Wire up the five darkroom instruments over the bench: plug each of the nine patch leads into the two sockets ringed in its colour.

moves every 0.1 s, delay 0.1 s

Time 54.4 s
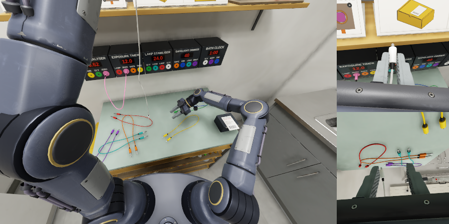C550 R506656372424562479526500404043e590590322 L476506376500543590600500500012e461532265 E500550

hold
hold
R488501497e496505504 L499512499496499500500
R476504496 L499526500492499500500
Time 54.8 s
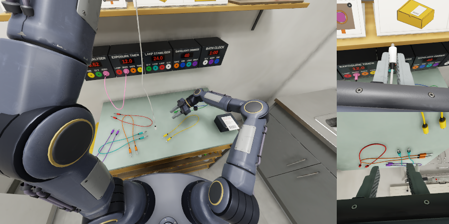C550 R505656371424562480526500403043e590591323 L476508376500544590600500500012e461532265 E500550

R469508495 L498535501490499500500
R471511495 L498536500490500499500
R478514496500500500500 L499530499493500499500
R487516497 L500522499496500500500
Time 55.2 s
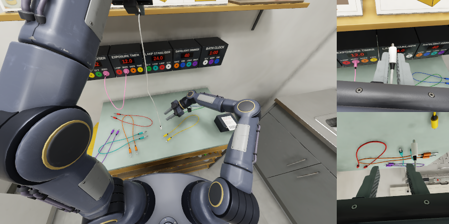C550 R493660370424562479526500404043e584593326 L476522377499555583600500501012e460532264 E500550

R493516498 L500515498
R495513499500500500500 L500511498499500500500
R497507499 L499507498
hold
